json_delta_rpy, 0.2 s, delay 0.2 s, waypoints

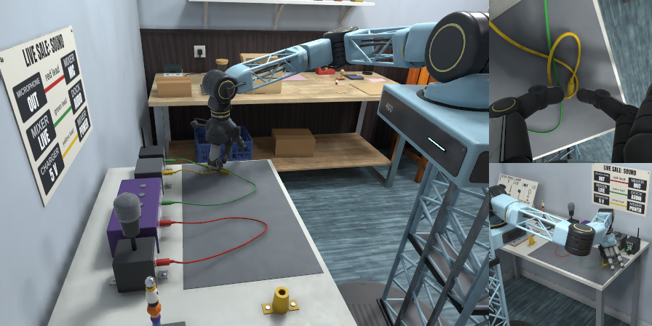R 581 -303 38, -2 -7 -100, -36 -93 7, 17, tips 0 -21 158, 30 125 157, 0 19 160, -30 125 157. Base. Camera 544 669 572, -4 -88 -48, -100 2 3

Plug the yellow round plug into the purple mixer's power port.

{"arm": {"position": {"x": -2.0, "y": -2.0, "z": -2.0}, "rotation": {"roll": 0.2, "pitch": 0.0, "yaw": -1.9}, "grip": 0.12, "thumb": {"thumb_x": 0.0, "thumb_y": -0.6, "thumb_z": -0.6}, "index": {"index_x": 0.0, "index_y": 0.4, "index_z": -0.4}, "middle": {"middle_x": 0.0, "middle_y": 0.0, "middle_z": -0.3}, "ring": {"ring_x": 0.0, "ring_y": -1.1, "ring_z": 0.7}}, "base": {"forward": 0.1, "left": 0.0, "turn_left": 0.0}}
